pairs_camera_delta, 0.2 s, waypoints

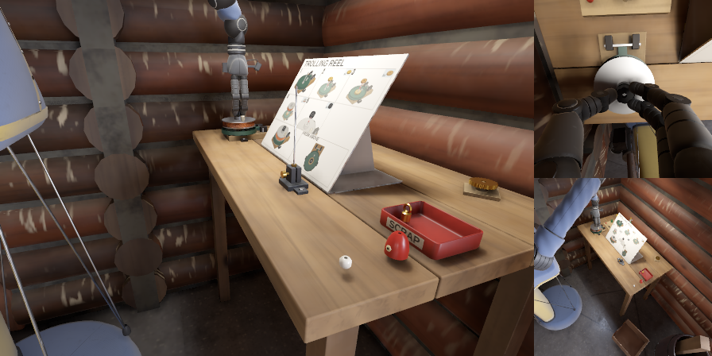R -102 -246 1027, -1 93 36, 24 35 -91, 17, tips 0 -21 175, 15 19 177, -15 18 177. Base. Camera 1083, 0 -93 -36

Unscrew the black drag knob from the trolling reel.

position x=-2 y=+1 z=-2 rotation rx=+0.0 ry=-26.1 rz=-10.0 grip=-14 thumb thumb_x=+0 thumb_y=+26 thumb_z=-13 index index_x=+0 index_y=-18 index_z=-8 middle middle_x=+0 middle_y=-20 middle_z=-8 | base forward=-1 left=+0 turn_left=+0.0
